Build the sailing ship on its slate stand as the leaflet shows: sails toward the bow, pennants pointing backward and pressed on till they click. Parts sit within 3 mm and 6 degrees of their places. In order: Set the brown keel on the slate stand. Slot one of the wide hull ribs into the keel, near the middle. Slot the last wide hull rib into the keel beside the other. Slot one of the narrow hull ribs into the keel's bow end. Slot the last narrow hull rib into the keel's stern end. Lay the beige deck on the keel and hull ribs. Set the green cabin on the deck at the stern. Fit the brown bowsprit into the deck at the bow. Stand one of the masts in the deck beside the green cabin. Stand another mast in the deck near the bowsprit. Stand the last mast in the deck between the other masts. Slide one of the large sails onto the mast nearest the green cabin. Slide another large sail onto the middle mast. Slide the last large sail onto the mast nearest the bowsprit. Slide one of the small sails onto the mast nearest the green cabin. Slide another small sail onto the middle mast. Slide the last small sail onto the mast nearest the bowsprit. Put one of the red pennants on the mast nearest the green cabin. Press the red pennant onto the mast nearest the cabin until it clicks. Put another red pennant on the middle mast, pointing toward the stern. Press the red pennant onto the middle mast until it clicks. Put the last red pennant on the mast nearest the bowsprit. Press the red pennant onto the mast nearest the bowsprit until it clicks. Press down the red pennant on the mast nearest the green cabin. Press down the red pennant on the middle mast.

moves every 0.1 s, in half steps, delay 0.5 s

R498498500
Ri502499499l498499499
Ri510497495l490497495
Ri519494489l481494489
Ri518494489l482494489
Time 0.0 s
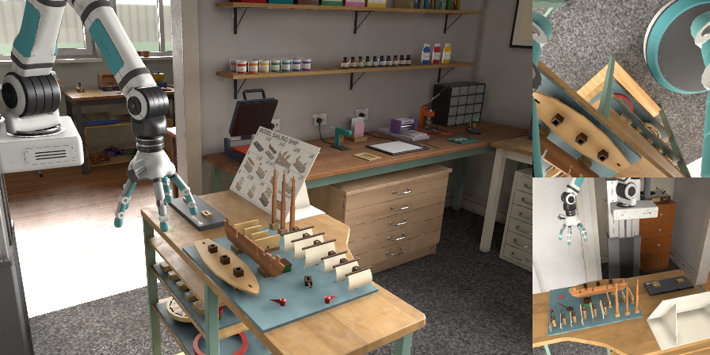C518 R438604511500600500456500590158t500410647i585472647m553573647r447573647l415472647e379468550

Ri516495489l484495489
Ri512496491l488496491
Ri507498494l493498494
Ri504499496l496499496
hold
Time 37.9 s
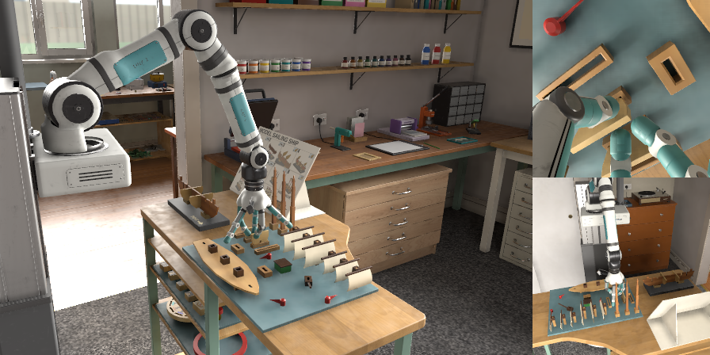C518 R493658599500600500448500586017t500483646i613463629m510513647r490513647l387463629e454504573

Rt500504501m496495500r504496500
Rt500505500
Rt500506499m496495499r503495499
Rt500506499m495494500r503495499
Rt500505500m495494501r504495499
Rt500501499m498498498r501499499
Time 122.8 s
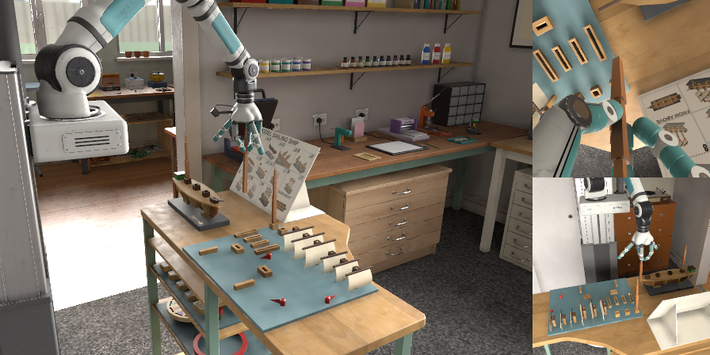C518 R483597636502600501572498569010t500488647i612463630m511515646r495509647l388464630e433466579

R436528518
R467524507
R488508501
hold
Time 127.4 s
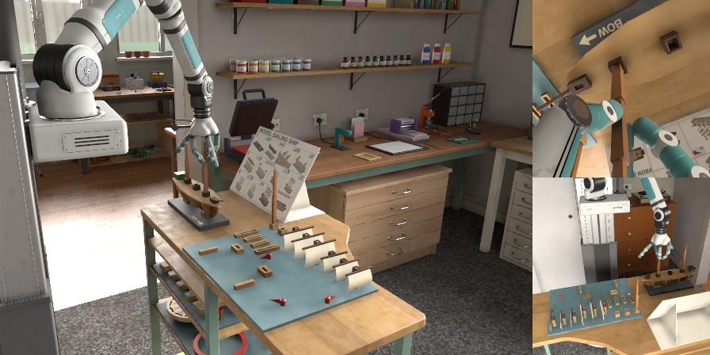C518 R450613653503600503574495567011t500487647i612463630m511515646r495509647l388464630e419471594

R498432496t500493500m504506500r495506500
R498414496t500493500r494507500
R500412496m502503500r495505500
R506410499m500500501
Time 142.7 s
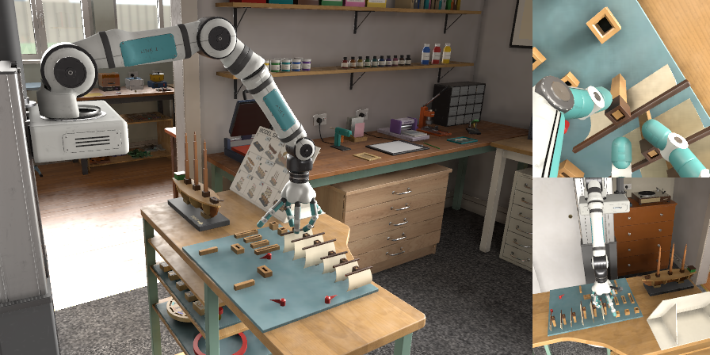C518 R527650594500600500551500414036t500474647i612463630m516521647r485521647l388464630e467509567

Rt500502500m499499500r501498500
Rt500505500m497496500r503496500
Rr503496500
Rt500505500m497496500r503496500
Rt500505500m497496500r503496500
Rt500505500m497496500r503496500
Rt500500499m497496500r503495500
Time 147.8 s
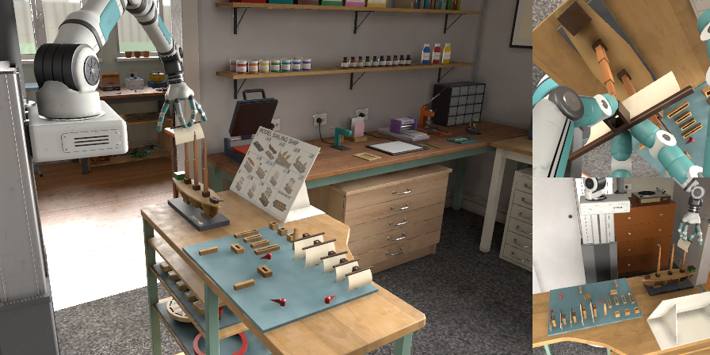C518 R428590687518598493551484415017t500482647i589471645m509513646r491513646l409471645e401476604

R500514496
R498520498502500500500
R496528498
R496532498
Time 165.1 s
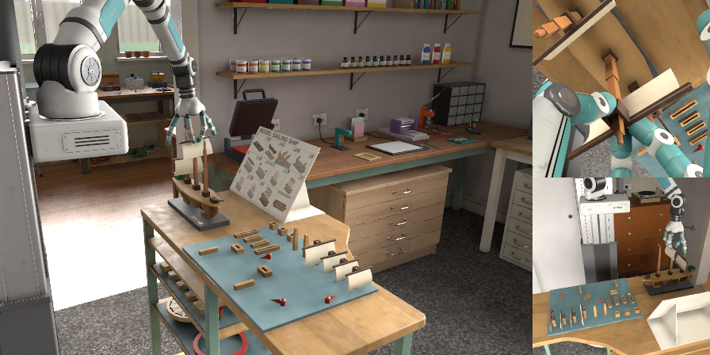C518 R439599669512599500551494414016t500479646i589471645m509511646r492511646l411471645e408469596

R502526496503500510500
R500540498
R498548496
R500548496
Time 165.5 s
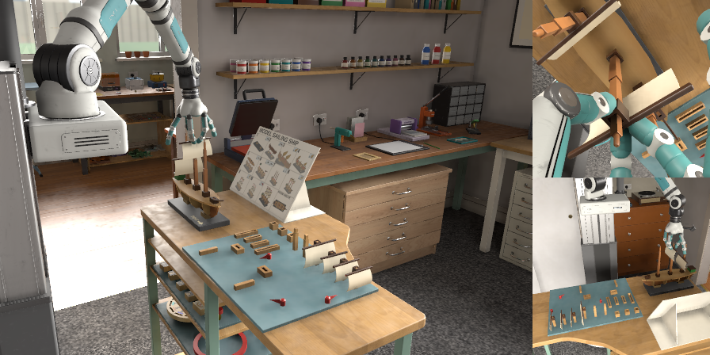C518 R439600669504600501552499414016t500479646i589471645m509511646r492511646l411471645e410469596

R500538496
R500526498
R498512496
hold
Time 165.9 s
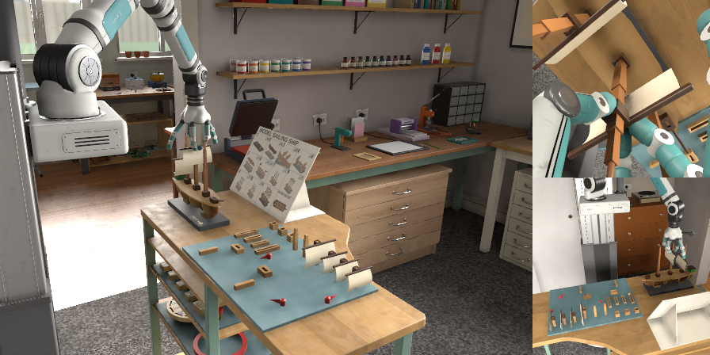C518 R440607669498600502552503414016t500479646i589471645m509511646r492511646l411471645e414473598

hold
hold
Rt501513493m499494497r500489495
Rt500504498m500497499r500496498
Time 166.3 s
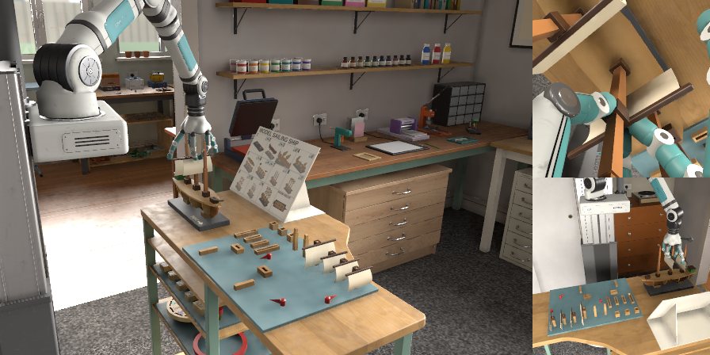C518 R440615669498600503552503414016t500479646i589471645m509511646r492511646l411471645e415478601

Rt500499500m501500500r500501500
Rm501500500
Rm501501500r499501500
Rt500500499m501501500
Rt500497500i502499499m503503500r497503500l498500499
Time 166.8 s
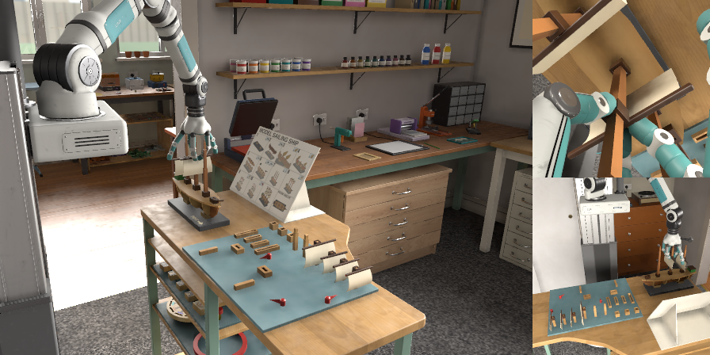C518 R440615669498600503552503414016t500479646i589471645m509511646r492511646l411471645e415478601

Rt500493500i509497495m507508500r493508500l491497495
Rt500493500i513496493m506508500r493509500l487496492
Rt500497500i517494489r495506501l487496492
R498490498t500501500i514495490l487496491
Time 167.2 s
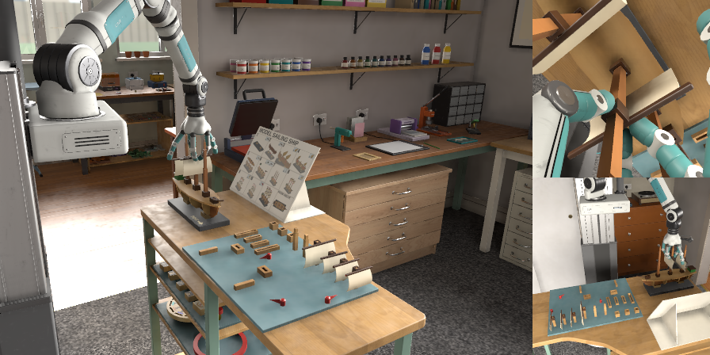C518 R440615669498600503552503414019t500477647i589471645m509512646r492512646l411471645e415478601

R498460498t500503500i510497493r499501500l489496492
R500426498t500503500i507498495l492497493
R500408496l495498495
R498408496
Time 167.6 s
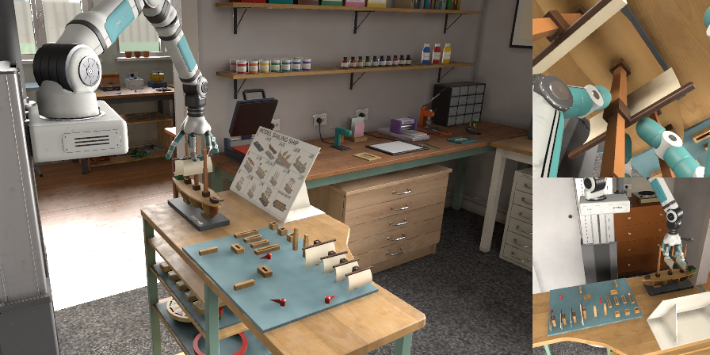C518 R440615669498600503552503414033t500471647i596469641m514518646r487518646l404469642e415478601

R500406496i501499499
R507408491i502499498
R538436461
R569470428i501500499
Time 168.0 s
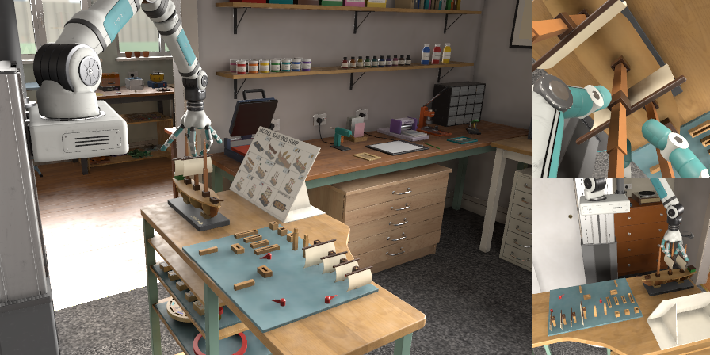C518 R440605669498600503552504414036t500474647i612464630m516521646r485521647l390464631e413471596

R587492410498500500500
R591500410
R589512412
R585522412
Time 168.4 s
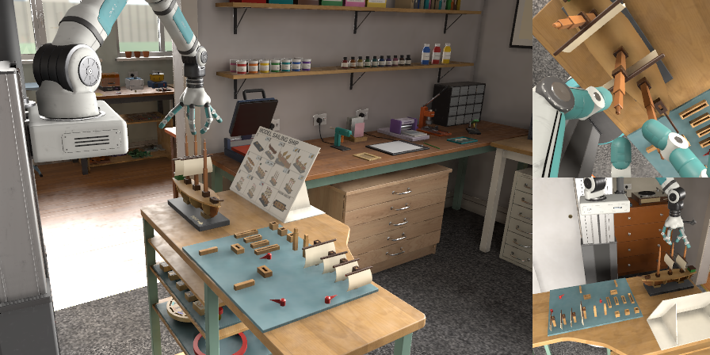C518 R440588668498600503552504414036t500474647i612464630m516521646r484521646l388463629e411463590

R583534413
R582544417498502498500
R580552419
R578556419498500498500
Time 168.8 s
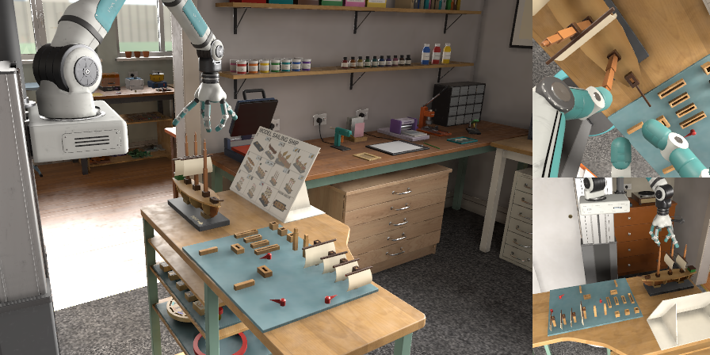C518 R458584652498600503552503414036t500474647i613463629m516521646r484521646l388463629e418458581

R578556419
R578556421
R578556421
R576558421498500498500
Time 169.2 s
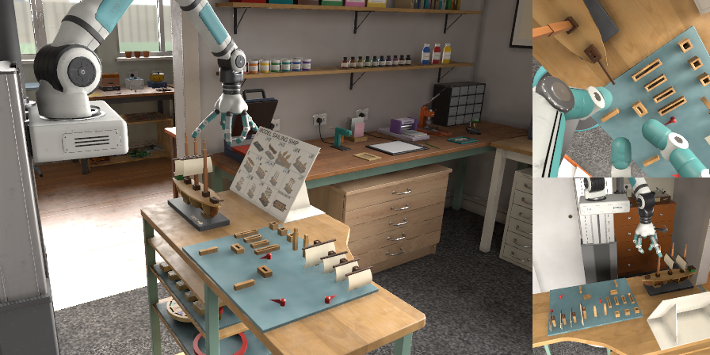C518 R476592634498600502551503414036t500474647i613463629m516521646r484521646l388463629e427460576

R578556421
R578556421
R578556421
R578558421
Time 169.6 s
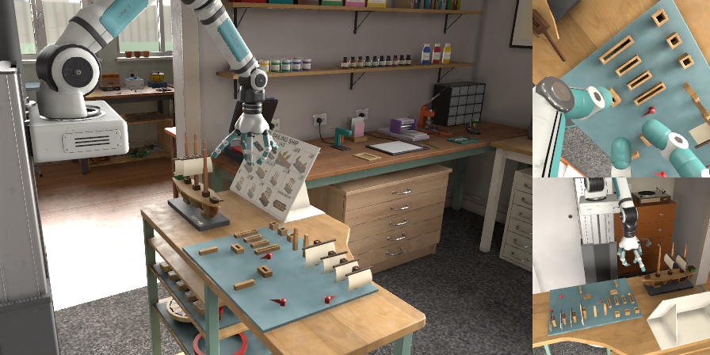C518 R493604618498600501551502414036t500474647i613463629m516521646r484521646l388463629e439467573

R578558421498500498500
R576558421
R576556421
R576558423
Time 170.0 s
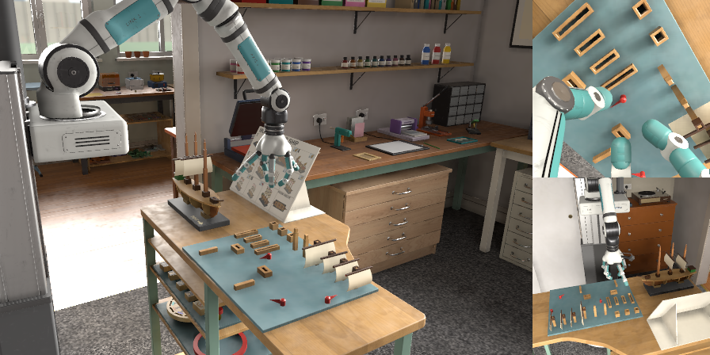C518 R510617601499600501551501414036t500474647i613463629m516521646r484521646l388463629e452477568

R565562434
R547562450
R525538472
R507512491
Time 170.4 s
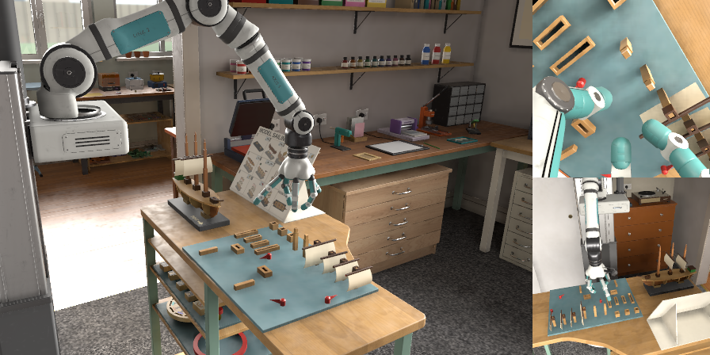C518 R527630585499600500551501414036t500474647i613463629m516521646r484521646l388463629e464491560

hold
hold
R498498500500500498500
R498502500
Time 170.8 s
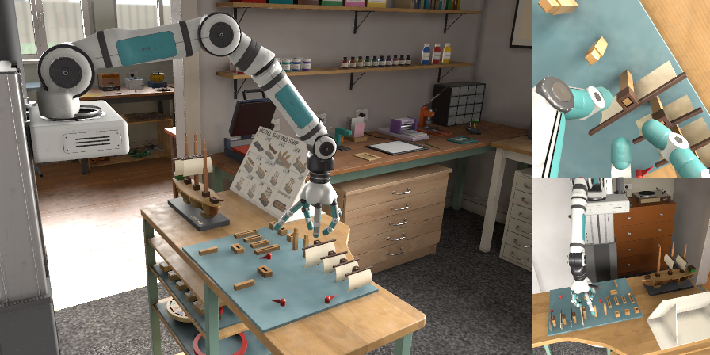C518 R541643571499600500551501414036t500474647i613463629m516521646r484521646l388463629e472507553

R498514500
R500526500
R500528500
R498520500500498498500
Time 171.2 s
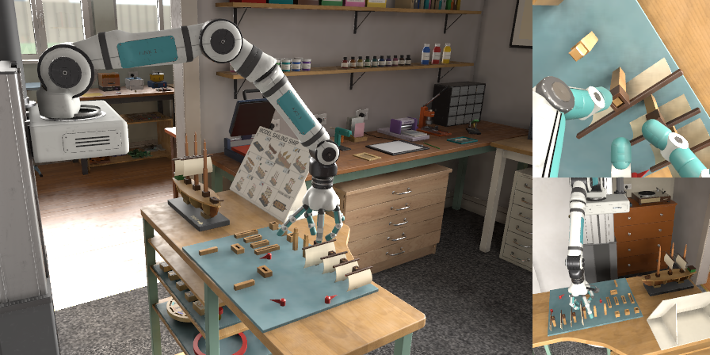C518 R542645570499600500551500414036t500474647i613463629m516521646r484521646l388463629e472509552

hold
R498500500
hold
hold
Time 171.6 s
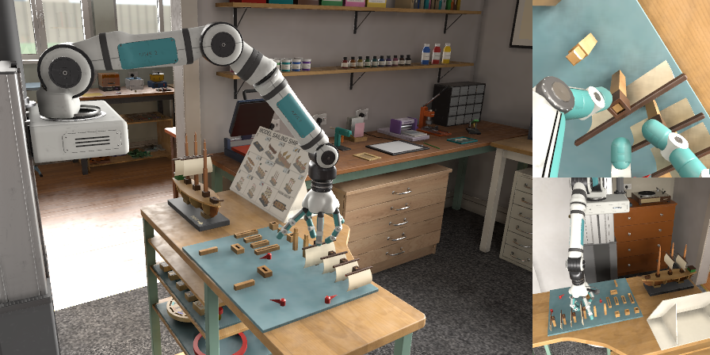C518 R542648570500600500551500414036t500474647i613463629m516521646r484521646l388463629e473512553

hold
R498498498
Rt500504500m498498500r502498500
Rt500505500m497497500r503496500
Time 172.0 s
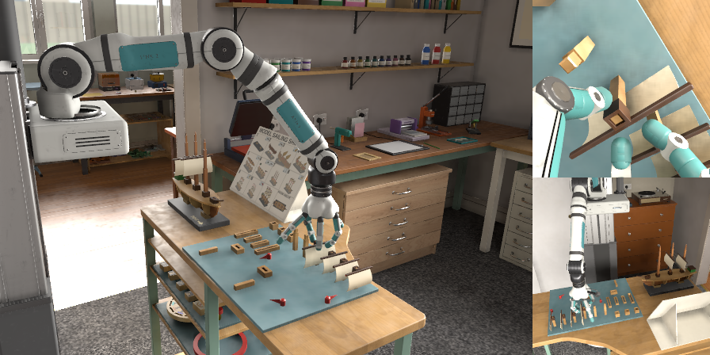C518 R542651570501600500552500415036t500474647i613463629m516521646r484521646l388463629e473514553

Rt500505500
Rt500505500m497497500r503496500
Rt500501500m497497500r503496500
Rm498496500r503496500
Rm498496500r503496500
Rm498496500r503496500
Rm497496500r503495499
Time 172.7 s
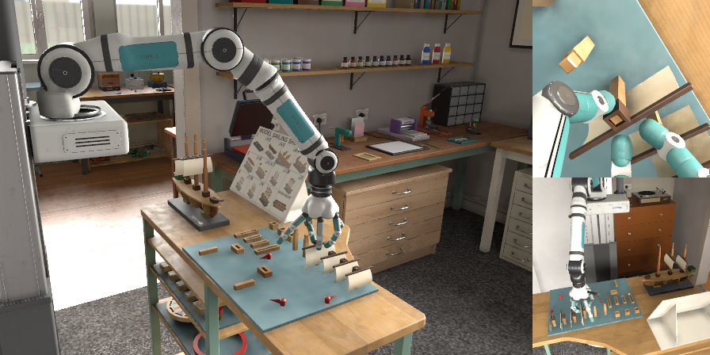C518 R542651570501600500552500415029t500478647i613463629m514519646r487518647l388463629e473514553

Rm497496500r500499499
Rt500504498m499499499r502497498
Rt500510495i497501503m497495496r504494496l502501503
Rt500515492i494502505m494491493r507489493l505502504
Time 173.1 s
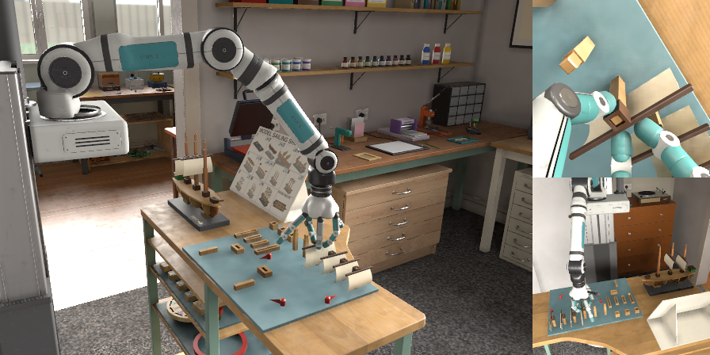C518 R542651570501600500552500415022t500479647i613463629m511515646r490514647l388463629e473514553

Rt500516492i494502505m493489493r508488493l506502505
R498490498i494502505m494490494l506502505
R498478498t500515492i494502505m495490494r505488493l506502505
R500454498i494502505m496490494l506502505
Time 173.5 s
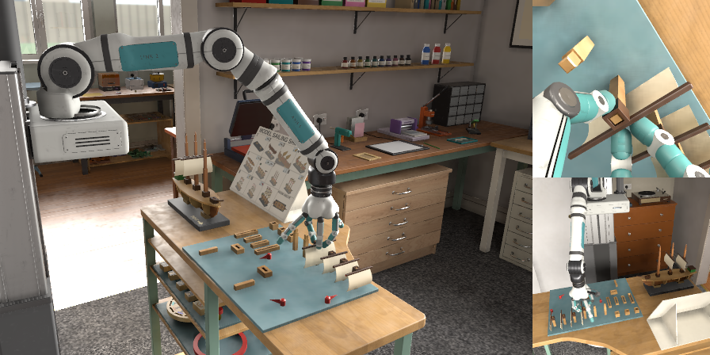C518 R542651570501600500552500415019t500478647i613463629m509513647r491513647l388463629e473514553

R498428500i494502504l506502504
R496402504i494502504l506502504
R487386509l507502504
R467392525498500500500i495502503r504488494l507502504
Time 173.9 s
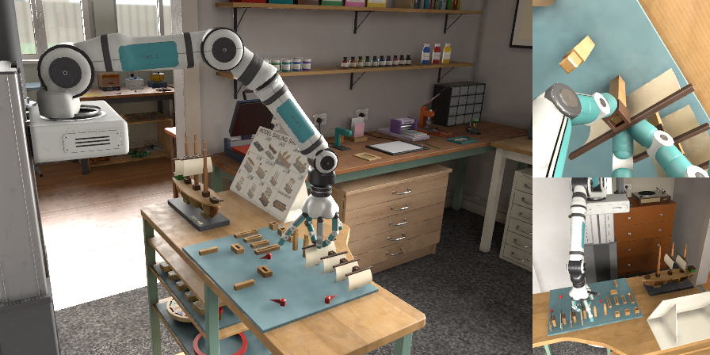C518 R542650570501600500552500415016t500480646i606466635m508512646r493512646l394465634e473512553

R441414551498500498500l507502504
R421434569498500498500i496501502m497490495r503488494l507502503
R412442576496500496500i497501502r503487493
R412444576
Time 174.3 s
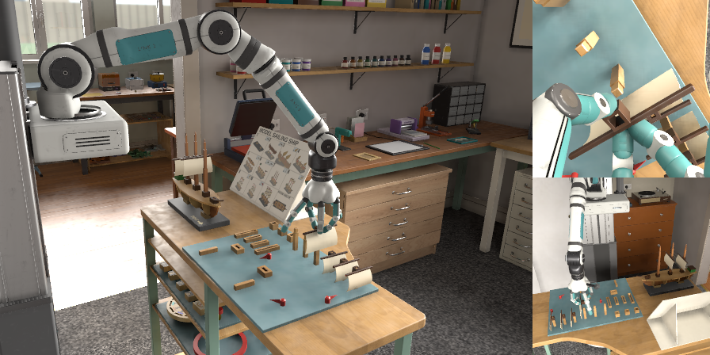C518 R542636571501600500552500415015t500480646i599468640m508512645r493512646l400468639e471502552

R412444576498500496500i497501501m497489494
R413444574498500496500i499500500
R413446574
R413446574498500498500i498500501m498489494
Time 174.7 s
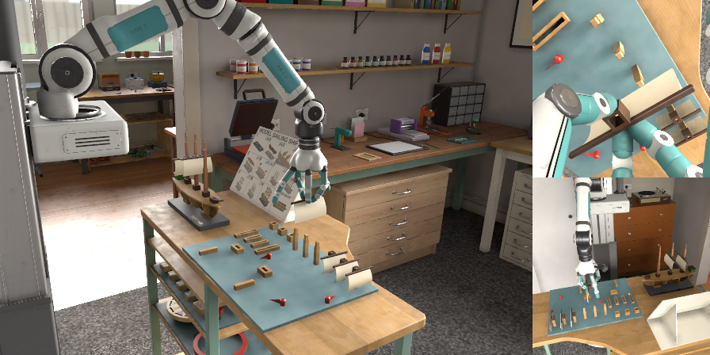C518 R531617580503600499552498415016t500480646i595470643m508512645r493512646l408470644e461482557

R413446574498500496500
R413448574498500496500
R411450574498500498500
R410452576498500498500
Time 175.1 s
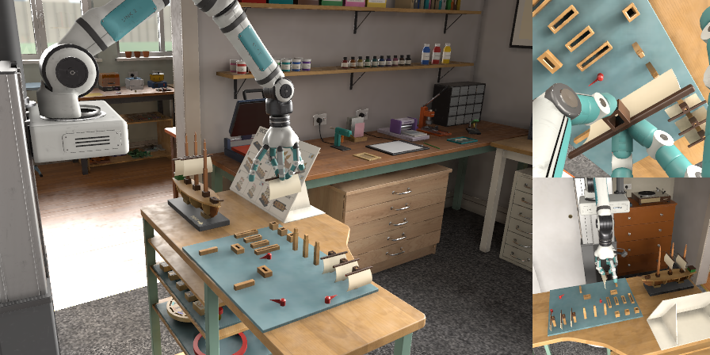C518 R512606597507600497552494415016t500480646i591471644m508512645r493512646l411471645e447469564

R410452576498500496500m498489495r502487494
R412452576498500496500
R410454576498500496500
R410454576498500496500
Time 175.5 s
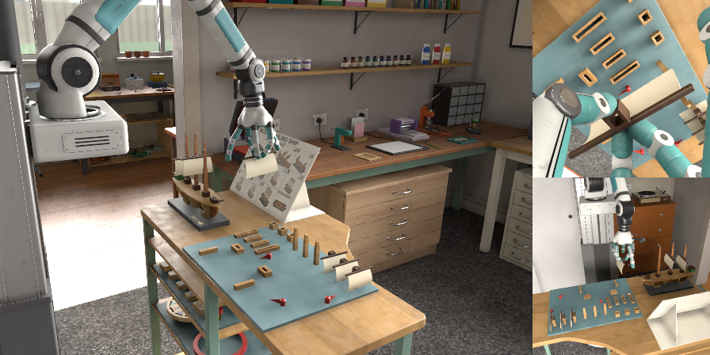C518 R494595613510599496552491415015t500480646i590471645m508512645r493511646l411471645e433459569

R410454576
R417468570500500498500
R428494561498500496500t500516491m499489494r502486493
R448528541
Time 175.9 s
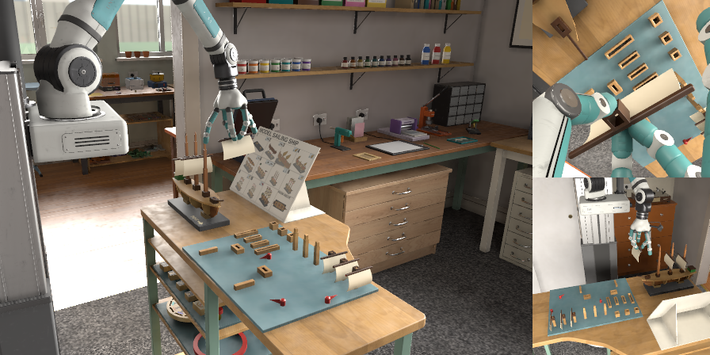C518 R475585630514599494551488415016t500480646i589471645m508512646r493511646l411471645e420454573

R474558520
R496556502
R502528496
R501504494
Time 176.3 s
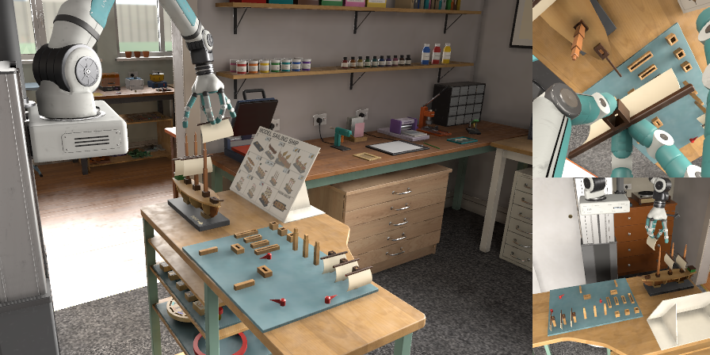C518 R456576646517598493551485415016t500480646i589471645m508512646r492511646l411471645e410453577

hold
Rm500489495r501486493
R500504498504498504500
R503516494509498511500
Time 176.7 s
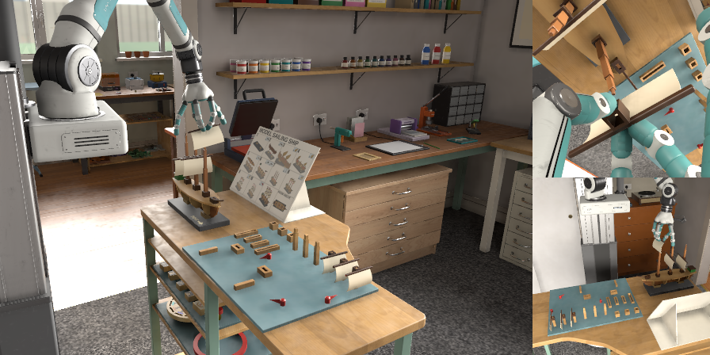C518 R450586652518598491551483415016t500480647i589471645m508511645r492511646l411471645e410459585

R503520490509498511500
R501516492
R498516496502500502500
R496524498
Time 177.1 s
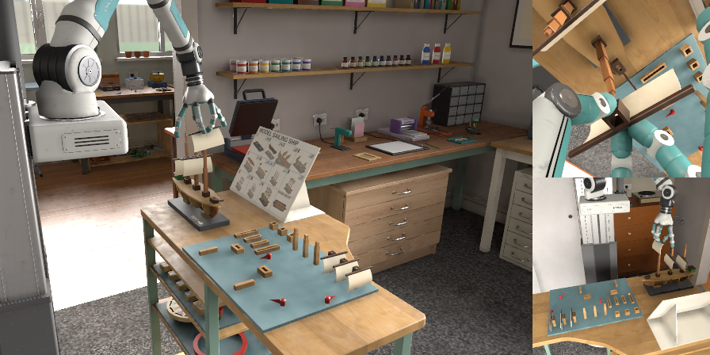C518 R450587652518598492551484415016t500480647i589471645m508511645r492511646l411471645e410458585

R496532498
R496534498
R494528497m501489496r500486493
R496520498
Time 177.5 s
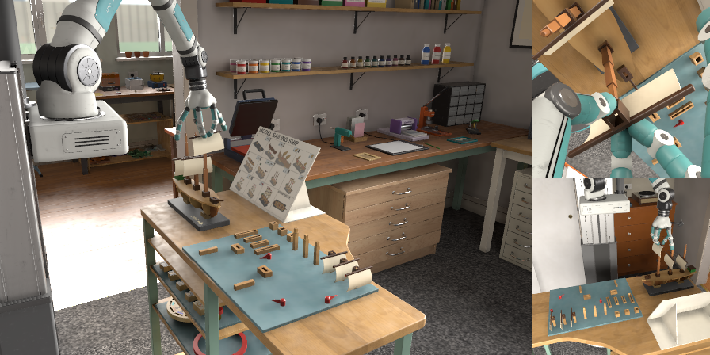C518 R450590652512599497553491415016t500480647i589471645m508511645r492511646l411471645e412459585

R498514498502500500500
R500512496502500502500
R500510496502500504500
hold
